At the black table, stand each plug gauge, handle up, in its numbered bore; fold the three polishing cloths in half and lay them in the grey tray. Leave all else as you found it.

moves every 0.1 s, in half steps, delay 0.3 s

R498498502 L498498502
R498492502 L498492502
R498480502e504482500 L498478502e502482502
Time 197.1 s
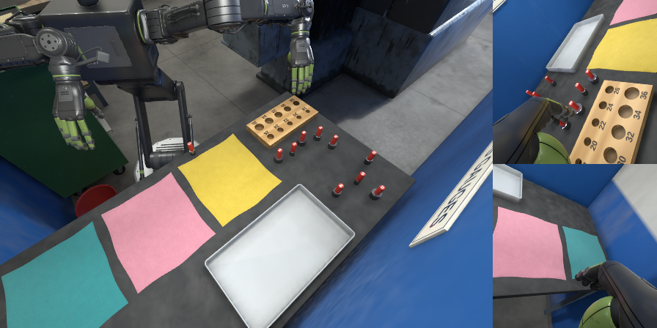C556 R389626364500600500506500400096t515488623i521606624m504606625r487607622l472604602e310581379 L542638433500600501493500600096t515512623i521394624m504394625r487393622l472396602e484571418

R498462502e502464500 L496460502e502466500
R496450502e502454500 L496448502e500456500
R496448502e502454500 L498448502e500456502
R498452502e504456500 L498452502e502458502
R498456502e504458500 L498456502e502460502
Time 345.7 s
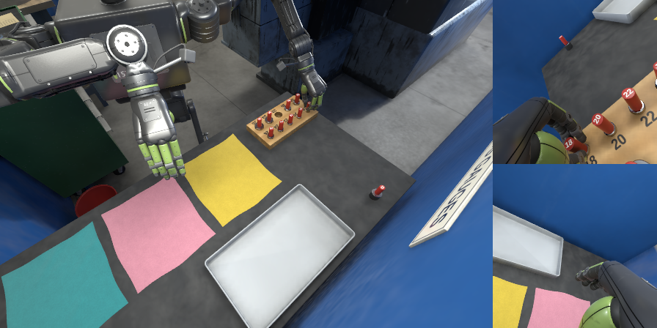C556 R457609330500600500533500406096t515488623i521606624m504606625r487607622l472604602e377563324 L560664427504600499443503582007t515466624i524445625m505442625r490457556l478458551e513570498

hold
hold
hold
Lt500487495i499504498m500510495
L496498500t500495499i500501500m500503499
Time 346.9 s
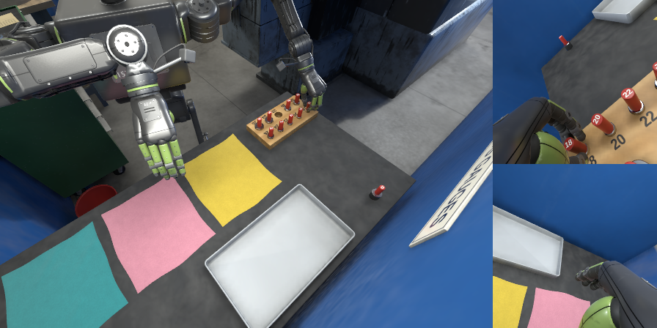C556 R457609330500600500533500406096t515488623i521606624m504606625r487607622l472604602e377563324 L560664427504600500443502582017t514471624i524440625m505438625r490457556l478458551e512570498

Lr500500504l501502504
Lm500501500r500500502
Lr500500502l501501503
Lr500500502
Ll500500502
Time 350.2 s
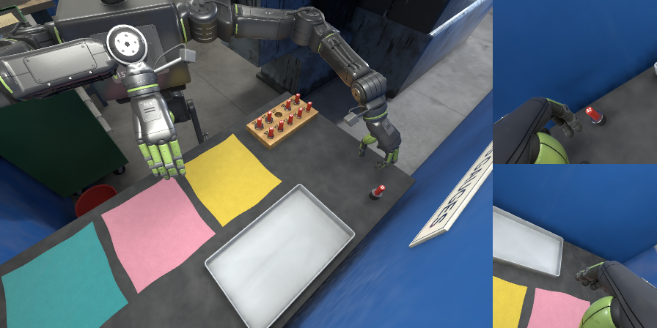C556 R457609330500600500533500406096t515488623i521606624m504606625r487607622l472604602e377563324 L595649350500600500428500570039t514480624i524426625m506426625r490460566l478461560e545594436

L511532478
L504530496
L500518502
hold
hold
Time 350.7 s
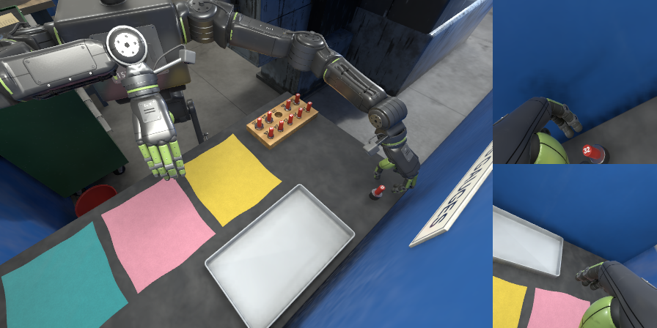C556 R457609329500600500533500406096t515488623i521606624m504606625r487607622l472604602e377563324 L602654334500600501426499567039t514480624i524426625m506426625r490460566l478461560e542599414

L496496500
hold
hold
L496502502
L496508502
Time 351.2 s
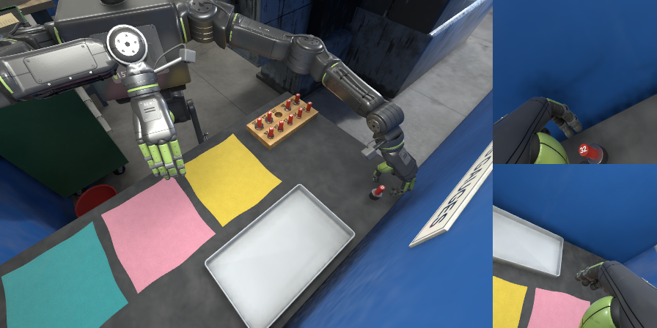C556 R457609330500600500533500406096t515488623i521606624m504606625r487607622l472604602e377563324 L603657334500600501426500567039t514480624i524426625m506426625r490460566l478461560e541600413

L496518504
L498524504
L498526504
L496524504
L496516502
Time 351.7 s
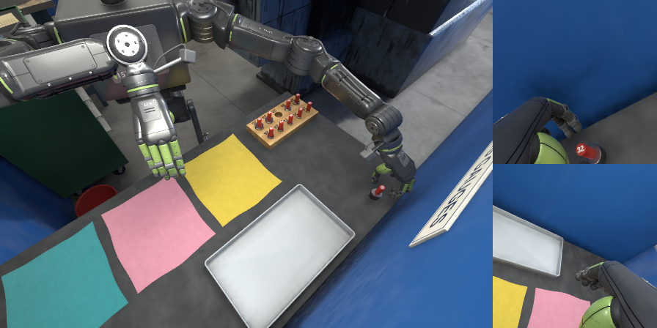C556 R457609330500600500533500406096t515488623i521606624m504606625r487607622l472604602e377563324 L603660334501600501426500567039t514480624i524426625m506426625r490460566l478461560e541601412

L496508502
L496502502
hold
hold
hold
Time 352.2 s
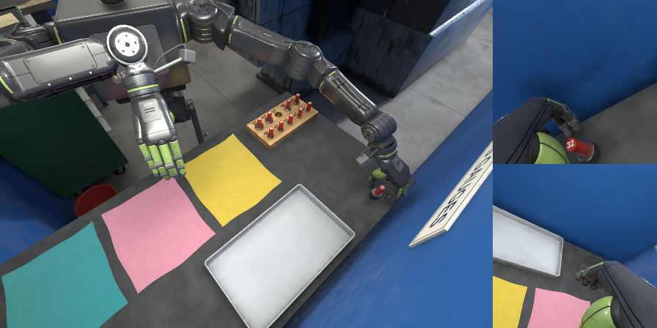C556 R457609330500600500533500406096t515488623i521606624m504606625r487607622l472604602e377563324 L603666334500600501426500567039t514480624i524426625m506426625r490460566l478461560e540604411

hold
L496494504
L494494504
hold
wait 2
Lt501495500i500504500m500504500
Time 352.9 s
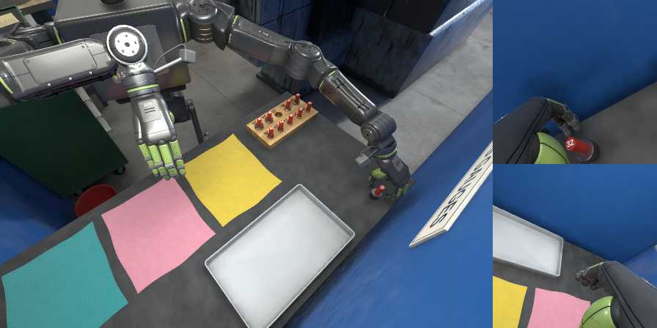C556 R457609330500600500533500406096t515488623i521606624m504606625r487607622l472604602e377563324 L603666335501600501426500567039t514480624i524426625m506426625r490460566l478461560e540604412

hold
Li500504500m500504500
Lt500496500i500504500m500504500
Lt500496500i500504500m500504500
Lt500496500i500504500m500504500
Lt500496500i500504500m500504500
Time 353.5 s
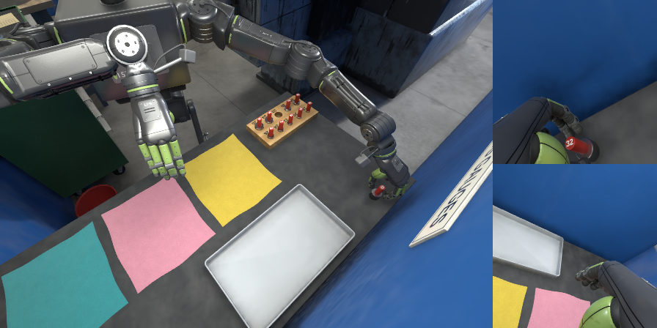C556 R457609330500600500533500406096t515488623i521606624m504606625r487607622l472604602e377563324 L603666335501600501426500567030t515476624i524430625m506430625r490460566l478461560e540604412

Lt500496500i500504500m500504500
Lt500496500i500504500m500504500
Lt500496500i500504500m500505500
Lt500496500i500504500m500505500
Lt500496500i500504500m500505500
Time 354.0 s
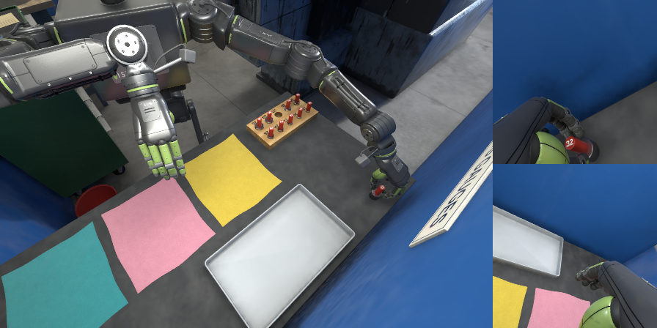C556 R457609330500600500533500406096t515488623i521606624m504606625r487607622l472604602e377563324 L603666335501600501426500567018t515470624i524437625m506437625r490460566l478461560e540604412

Lt500501500i500505500m500499500
Li500505500m500499500
Lt500492498i499502499m500504498l501500499
Lt501484495i498504498m500508497r500500497l501500497
Lt501488497i499501499m500505498
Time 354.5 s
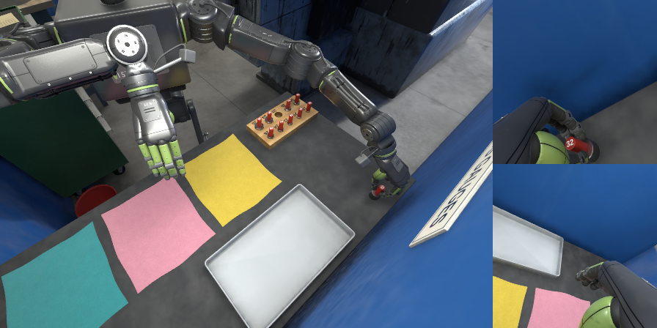C556 R457609330500600500533500406096t515488623i521606624m504606625r487607622l472604602e377563324 L603666335501600501426500567012t515468625i524442626m506440626r490460566l478461560e540604412

Lt501488496i499504498m500506498r500500497
Lt501487496i499505498r500500497l501499497
Lt501486495i499506498m499507497
Lm499508497r500500497
L496490502r500499497l500500498
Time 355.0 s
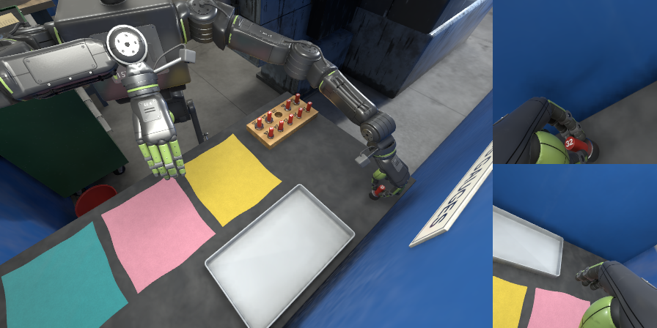C556 R457609330500600500533500406096t515488623i521606624m504606625r487607622l472604602e377563324 L603666335501600501426500567009t516466624i524442625m507441625r490460563l479461557e540604412

L496482502t501487496l500500498
L498468502
L496454502r500499498l500499498
L496436504t500486495m500508496
L496422502t501484494i498507497m500509495r500499498
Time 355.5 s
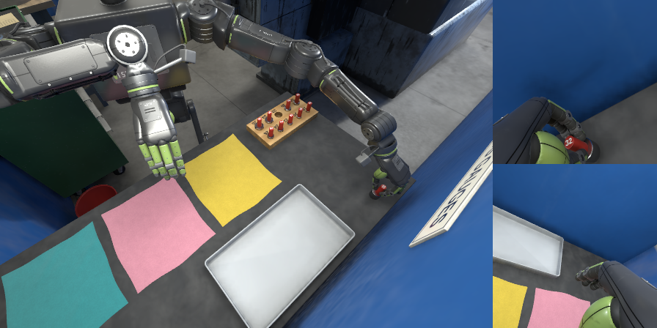C556 R458609330500600500533500406096t515488623i521606624m504606625r487607622l472604602e377563324 L603664335500600501426500567008t516465624i524442625m506441626r490459558l479460553e540603412

L488420512498502500500t501482494i498508497m500510495r500499499l500499499e513466522
L473428529498506500500t501481493i498509497m499511495
L459448551500510500500r499499499
L446474565500516500500
L438492572500518500500
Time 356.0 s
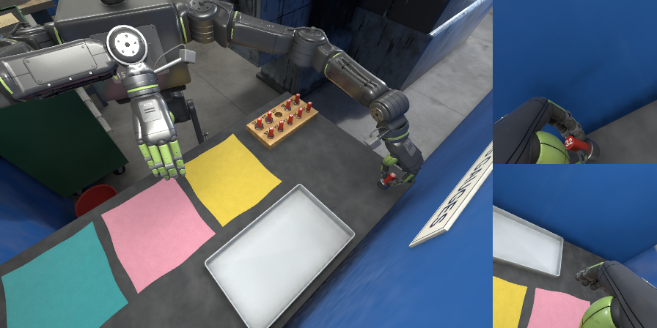C556 R457609329500600500533500406096t515488623i521606624m504606625r487607622l472604602e377563324 L601647336501600500427501568008t516465624i524442625m507441625r490458556l478459551e543597417

L436496574500518500500
L436498574500520502500
L436498574500520502500
L436498574498520502500
L438498574498518500500
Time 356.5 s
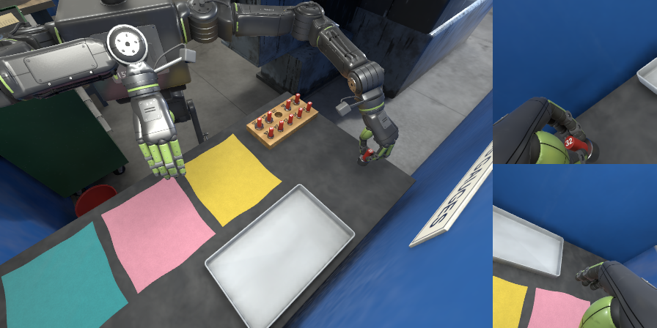C556 R457609330500600500533500406096t515488623i521606624m504606625r487607622l472604602e377563324 L587642354502600500437501578008t516465624i524442625m506441625r489457556l478458551e545591443

L438498576500518500500
L438496574500520500500
L438496574500520502500t500482493e462468569
L438498574500520502500e458472567
L438498574500518500500
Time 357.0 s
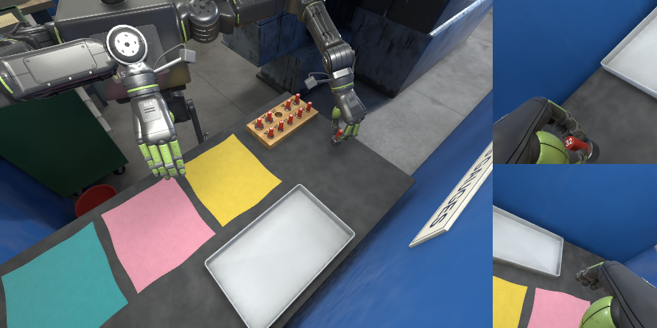C556 R457609330500600500533500406096t515488623i521606624m504606625r487607622l472604602e377563324 L570643374502600499452502588008t516465624i524442625m506441625r489457556l478458551e539581466

L440496574500518500500
L440498574500520500500
L440498572500520500500
L438496572500518500500e432490560
L440496574498518500500
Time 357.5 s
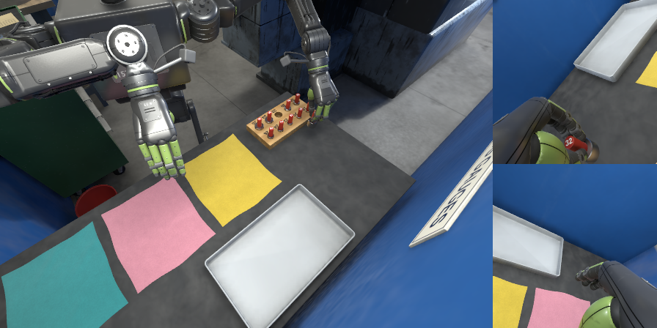C556 R457609330500600500533500406096t515488623i521606624m504606625r487607622l472604602e377563324 L554643394501600498469502595008t516465624i524443625m506441625r489457556l478458551e526572485

L440498574500518500500
L440498572500518500500
L446510565500516500500
L461532549
L477546529
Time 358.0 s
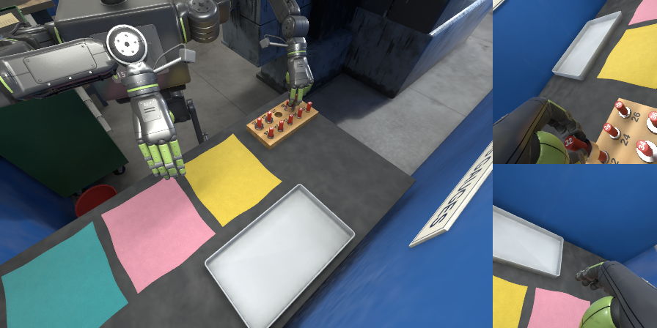C556 R457609330500600500533500406096t515488623i521606624m504606625r487607622l472604602e377563324 L537643414502600497486503599008t516465624i524443625m506441625r489457556l478458551e507568501

L490546512t499482494
L498538502
L500524498
L498512500
hold
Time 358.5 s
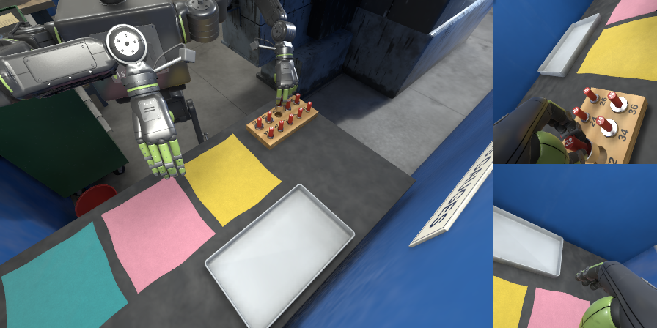C556 R457609330500600500533500406096t515488623i521606624m504606625r487607622l472604602e378563324 L530653423501600496491504600008t515465624i524443625m506441625r489457556l478458551e495573508

hold
hold
hold
hold
hold
L500498498
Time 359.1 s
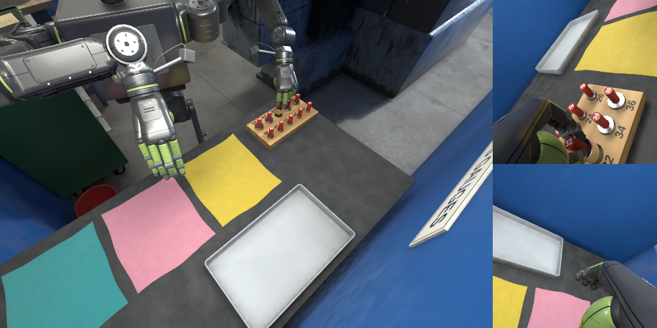C556 R457609330500600500533500406096t515488623i521606624m504606625r487607622l472604602e377563324 L530656423501600497491504600008t515465624i523443625m506441625r489457556l478458551e497574507

L500498496
hold
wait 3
L498500500
L496502502
L496504502
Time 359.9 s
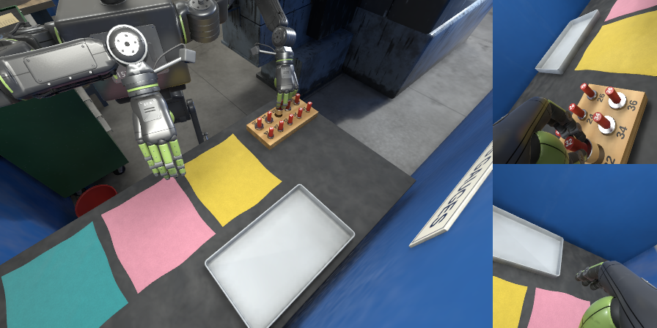C556 R457609330500600500533500406096t515488623i521606624m504606625r487607622l472604602e377563324 L530656423501600497491504600008t515465624i523443625m506441625r489457556l478458551e498574507

L496504502
L496504500
L496502500502500498500
L496500500
L498500500
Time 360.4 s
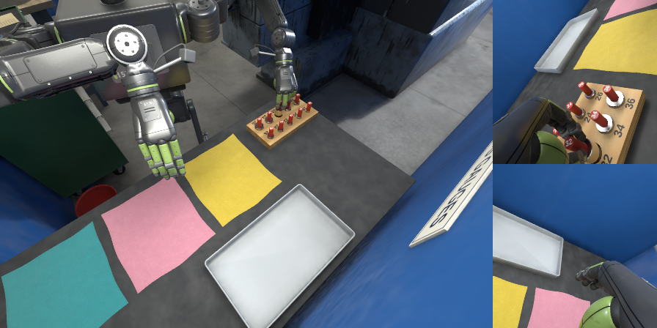C556 R457609330500600500533500406096t515488623i521606624m504606625r487607622l472604602e377563324 L530658423501600497491503600008t515465624i523443625m506441625r489457556l478458551e498574507

L498500500
L498500500
hold
L498500500
L498500500
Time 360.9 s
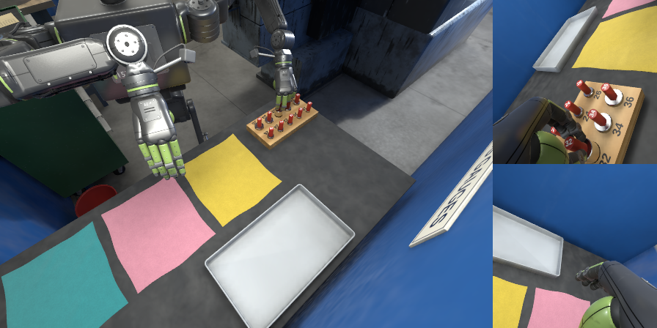C556 R457609330500600500533500406096t515488623i521606624m504606625r487607622l472604602e377563324 L530659423502600498491503600008t515465624i523443625m506441625r489457556l478458551e499573506

L498500500
L498500500
L496500500
L496502500
L498502500
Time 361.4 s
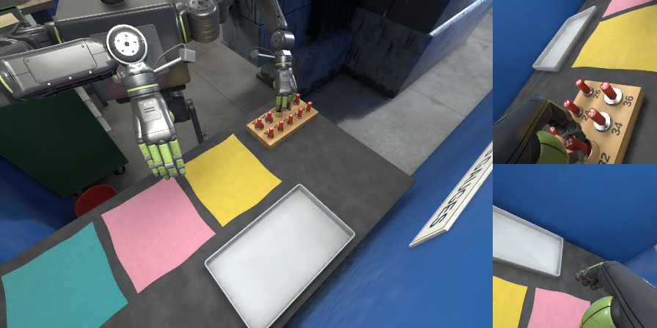C556 R457609330500600500533500406096t515488623i521606624m504606625r487607622l472604602e377563324 L530660423502600498491503600008t515465624i523443625m506441625r489457556l478458551e500574506

L498502500t501482494
L498504500
L498506500
L498504500
L498504500
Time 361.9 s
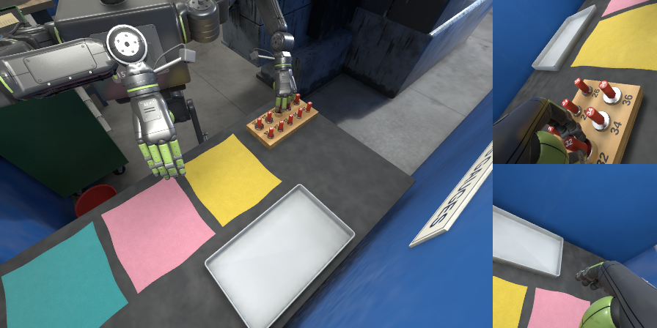C556 R457609330500600500533500406096t515488623i521606624m504606625r487607622l472604602e377563324 L530661423502600497491503600008t515465624i523443625m506441625r489457556l478458551e500574506

L498502500
L496502500
hold
L498500500e498512502
L498500500e498512502
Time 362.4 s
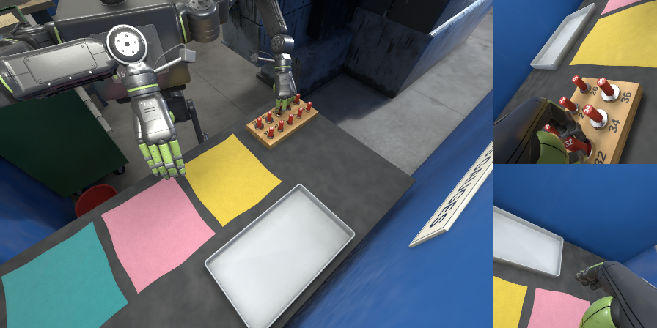C556 R457609330500600500533500406096t515488623i521606624m504606625r487607622l472604602e377563324 L530663423502600497491503600008t515465624i523443625m506441625r489457556l478458551e502575505

L498500502e498506502
L498500500e502506498
L498502500e502502500
Le502504498
L498496500
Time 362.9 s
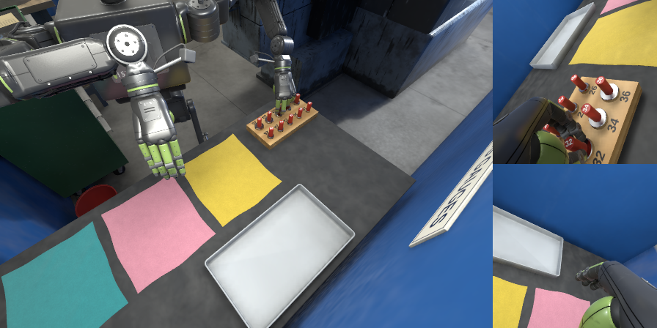C556 R457609330500600500533500406096t515488623i521606624m504606625r487607622l472604602e377563324 L530664423502600497491503600008t515465624i523443625m506441625r489457556l478458551e501576506

hold
L498498500
hold
hold
hold
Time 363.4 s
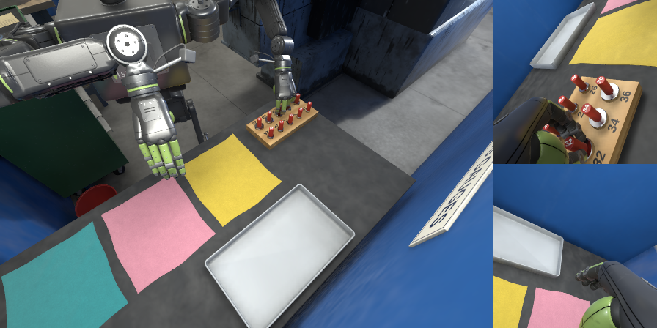C556 R457609330500600500533500406096t515488623i521606624m504606625r487607622l472604602e378563324 L530664423502600498491503600008t515465624i523443625m505441625r489457556l478458551e501576506

L496498502t501486495i499506497m500509496
Lt500495499i500502499m500503499
Lt500501500i500499500m500499500
Lt500503500i500497500m500497500
Lt500505500i500495500m500496500
Lt500516499i500485500m500485499r500502504l500501504
Lt500514500i500485500m500483499r500501504l500501503
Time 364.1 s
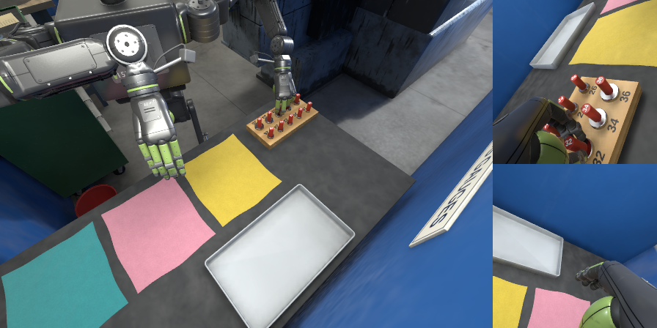C556 R457609330500600500533500406096t515488623i521606624m504606625r487607622l472604602e377563324 L530664423502600498491503600011t515466625i524442625m505439626r489457556l478458551e501576506

Lt500509500i500490500m501491499r500502507l501502506
Lm501499500l501501503
Lr500500504l500500503
Lr500500502l500500502
Lm500501500r500500502
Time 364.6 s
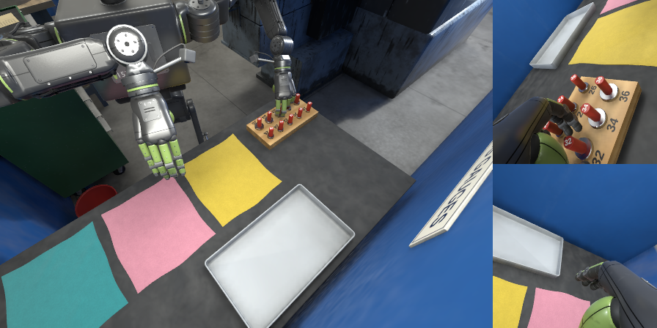C556 R457609330500600500533500406096t515488623i521606624m504606625r487607622l472604602e377563324 L530664424502600498491503600041t514481624i524426625m506423625r490459562l478460556e501576506

hold
Lr500500502l501500501
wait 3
L498490500
L498480500
L498466500
L498454498
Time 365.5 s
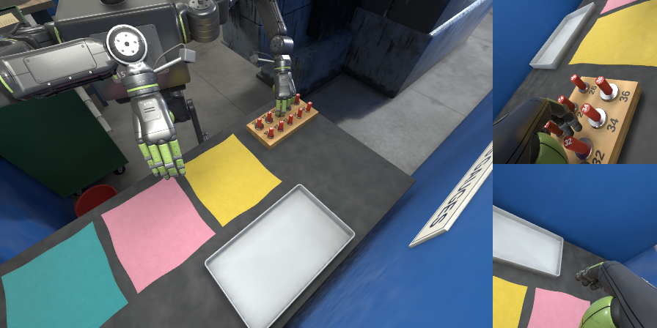C556 R457609330500600500533500406096t515488623i521606624m504606625r487607622l472604602e377563324 L530664424502600498491503600040t514481624i524426625m506426625r490460566l479461559e501576506

L496438496
L494430488500498502500
L489432468500494502500
L482440445500494500500
L478452431500494500500e545464469
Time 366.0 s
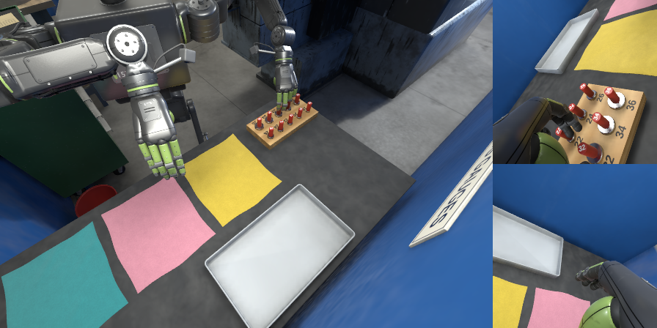C556 R457609330500600500533500406096t515488623i521606624m504606625r487607622l472604602e377563324 L530654423502600498491503600040t514481624i524426625m506426625r490459566l479461559e497573507

L476458423500494502500e559476462
L478464425500494502500e561488460
L487478454500496502500
hold
hold
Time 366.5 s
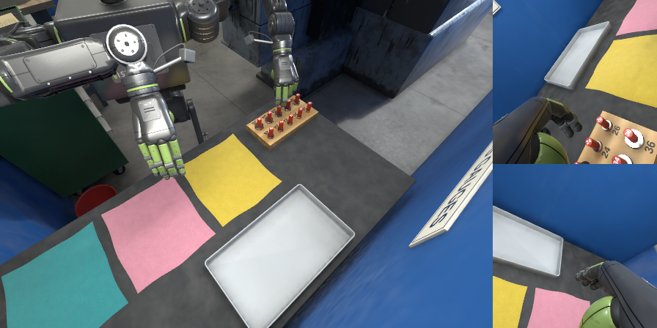C556 R457609330500600500533500406096t515488623i521606624m504606625r487607622l472604602e378563324 L526638409501600499486502599040t514481624i524426625m506426625r490459566l479461559e505563501

hold
hold
B500500501
B501497509
B504492524
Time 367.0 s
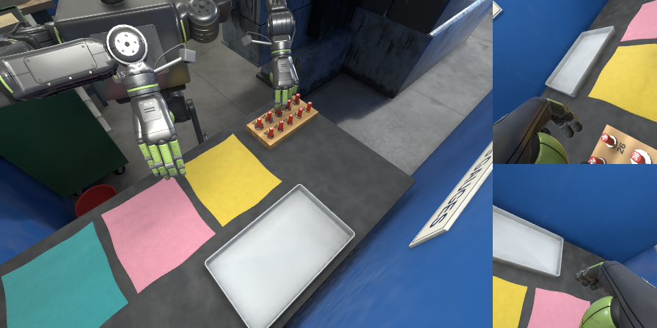C556 R457609330500600500533500406096t515488623i521606624m504606625r487607622l472604602e378563324 L524636403500600499484501599040t514481624i524426625m506426625r490459566l479461559e510563497

B507487541
B510483555
B511481563
B511480566
B511481563
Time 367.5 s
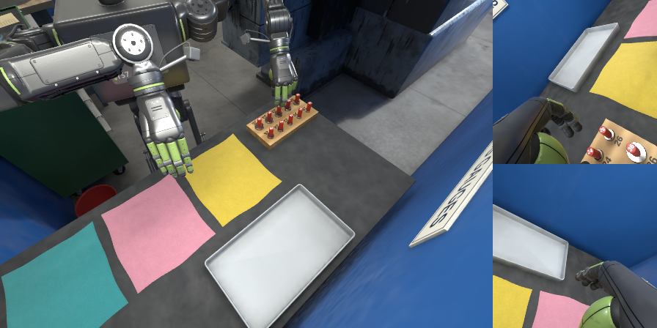C556 R462609331500600499539500408096t515488623i521606624m504606625r487607622l472604602e382563319 L524636409500600499477502597040t514481624i524426625m506426625r490459566l479461559e502563502

B510483555
B507487543
B505492529
B502497512
hold
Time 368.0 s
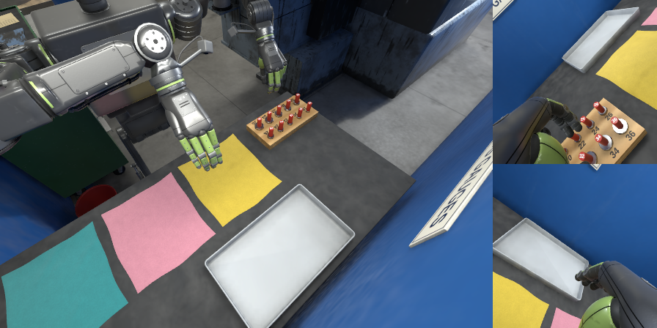C556 R475609335500600500560500420096t515488623i521606624m504606625r487607622l472604602e401563306 L517636425501600499455501589040t514481624i524426625m506426625r490459566l479461559e475563511

hold
hold
hold
hold
hold
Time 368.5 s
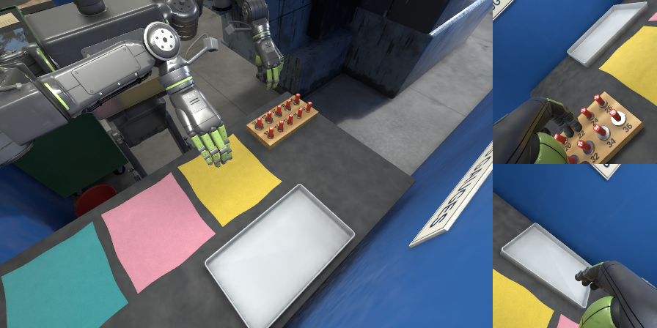C556 R479609337500600500564500423096t515488623i521606624m504606625r487607622l472604602e406563304 L516636429501600499450501587040t514481624i524426625m506426625r490459566l479461559e469563513

hold
hold
hold
R496508500e502510500 L498508500e500510500
R496524498e502526500 L496524498e500526500
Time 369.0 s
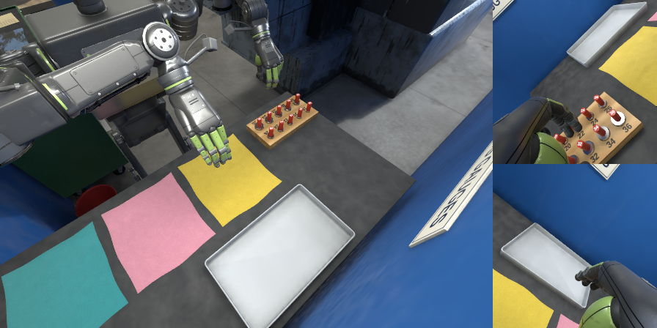C556 R478609337500600500564500423096t515488623i521606624m504606625r487607622l472604602e405563304 L515636429501600499451501587040t514481624i524426625m506426625r490459566l479461559e469563513

R496540498e502540500 L496538498e502538500
R498546500e502544500 L498546500e504542498
R498546502e502544502 L498546500e502542500
R498542500e502544502 L498542500e500544500
R498530500e500538502 L498530500e496542502
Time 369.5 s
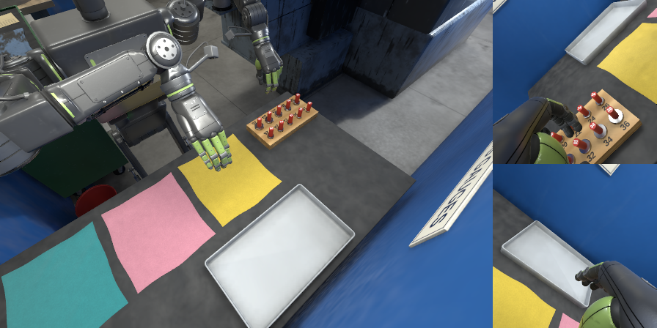C556 R478614337500600500564500423096t515488623i521606624m504606625r487607622l472604602e405568303 L515641429501600499450501587040t514481624i524426625m506426625r490459566l479461559e469568513

R496516500e500522502 L498516498e494530502
L496502498
R498498498
hold
hold
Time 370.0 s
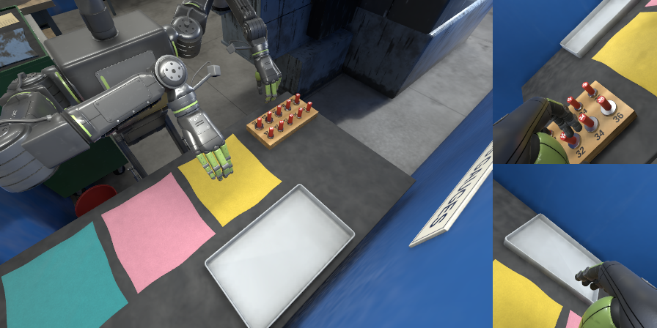C556 R478625337500600500564500423096t515488623i521606624m504606625r487607622l472604602e405578304 L516652429501600499450501587040t514481624i524426625m506426625r490459566l479461559e469579513

hold
Lt501502500i500497501m500499500
Lt500509501i499489502m500493501r500502507l501501503
Lt500521501i498478501m499482502r499495532l502503517
Lt500524500i497477500m498474501r498471551l498486542
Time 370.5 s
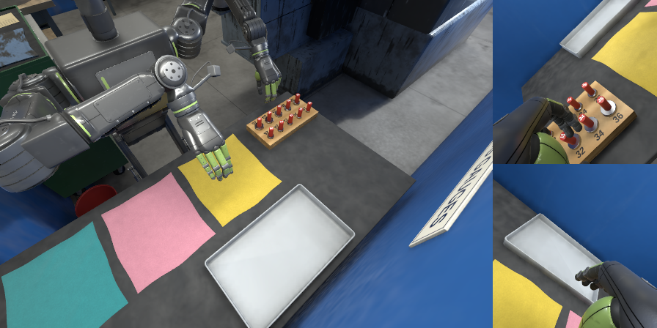C556 R478624337500600500564500423096t515488623i521606624m504606625r487607622l472604602e405578304 L515651429501600499450501587040t514481624i524426625m506426625r490459566l479461559e469579513

Lt501522497i498480497m498478499r496444546l493452544
Lm498485498r497446524l491434523
Lt500506498r501461504l493450501
Lr501481498l500479495
Lm500499500l501495498
